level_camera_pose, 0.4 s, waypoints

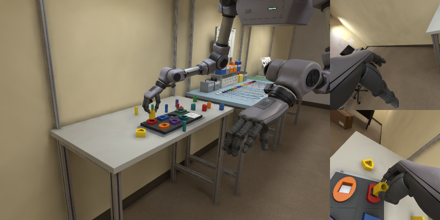R -64 391 1205, 0 100 0, -88 0 -48, 24, tips 14 27 124, 22 66 125, 5 64 125, -12 43 55, -28 40 51. L 218 266 530, -9 99 -9, 94 11 32, 96, tips 15 12 123, 26 -105 124, 5 -106 125, -16 -106 122, -40 -102 103. Base. Camera 1340, 1 31 95, 100 -2 0
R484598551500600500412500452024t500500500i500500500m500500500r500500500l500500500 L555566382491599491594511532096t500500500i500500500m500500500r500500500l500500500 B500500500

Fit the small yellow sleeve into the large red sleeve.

R484599551499600500412499453009t503526491i499486496m500486494 L555566383491599491594511532096
